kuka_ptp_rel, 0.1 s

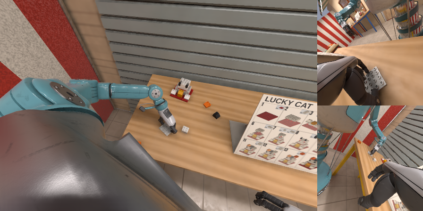R joints 3 57 -13 118 91 -63 -59, 343 -230 80, 3 17 -98, 17 97 17, 60, tips 15 10 125, 21 84 126, 4 85 125. L joints 27 56 -46 104 87 -59 -64, 366 229 7, -1 0 -100, -2 100 0, 34, tips 15 -13 110, 15 -81 111, 7 -44 75. Torso joints 298. Base. Head 45 52. Camera 125 53 586, 43 43 -79, 71 -71 0

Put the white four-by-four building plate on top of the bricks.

R: PTP_REL {A1 -0.05, A2 0.02, A3 0.03, A4 0.03, A5 0.02, A6 0.02, A7 -0.01}
L: PTP_REL {A1 -0.01, A2 0.02, A3 0.00, A4 0.05, A5 -0.02, A6 0.01, A7 0.03}
L: GRIP(21.8)
L: SET_thumb({thumb_x 1.0, thumb_y -6.0, thumb_z 0.0})
L: SET_index({index_x 1.0, index_y 6.0, index_z 0.0})
